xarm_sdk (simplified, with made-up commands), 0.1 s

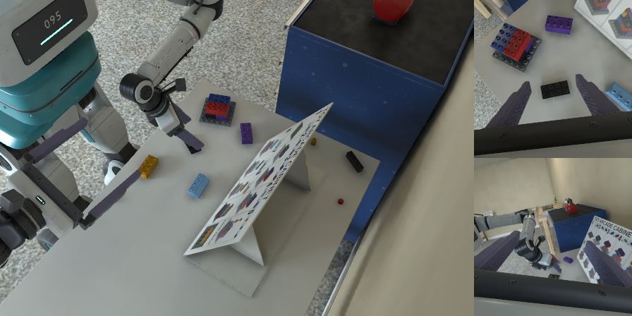R 456 -199 1127, 11 99 -7, 92 -13 -37, 128. L 418 118 816, 28 40 -87, 82 -58 0, 88. Base. Camera 893 -520 1824, -26 51 -82, 86 50 4
right.set_servo_cartesian([456.1, -198.6, 1126.9, -100.8, -68.2, 3.8])
right.set_gripper_position(850)
left.set_servo_cartesian([417.6, 118.3, 816.2, -179.8, -29.3, 54.7])
left.set_gripper_position(583)
base.move(0.0, 0.0, 0.0)

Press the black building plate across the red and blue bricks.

right.set_servo_cartesian([456.1, -198.4, 1127.1, -100.8, -68.2, 3.8])
left.set_servo_cartesian([416.9, 113.3, 803.3, -180.0, -28.8, 58.8])
